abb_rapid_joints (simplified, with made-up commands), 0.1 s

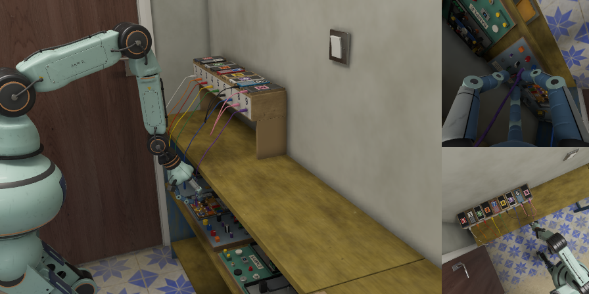R joints -8 63 107 26 -24 -127, 501 38 645, 44 -10 -89, -27 93 -24, 24, tips 0 -20 147, 17 10 147, -17 10 147. Torso joints 277. Base. Camera -28 -1444 1460, 37 85 -37, 91 -41 -5
MoveAbsJ [-8.0,62.6,106.7,25.6,-24.4,-127.2], v10, fine, tool0;
g_MoveTo 23.8;
Set_thumb [0.0,-19.8,146.6];
Set_index [17.4,10.1,146.9];
Set_middle [-17.2,9.8,146.9];
Set_torso [276.8];
Set_base [0.0,0.0,0.0];

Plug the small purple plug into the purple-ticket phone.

MoveAbsJ [-8.1,62.6,106.7,25.6,-24.5,-127.2], v10, fine, tool0;
g_MoveTo 13.5;
Set_thumb [0.0,-14.8,146.6];
Set_index [12.4,7.1,146.9];
Set_middle [-12.1,6.8,146.9];
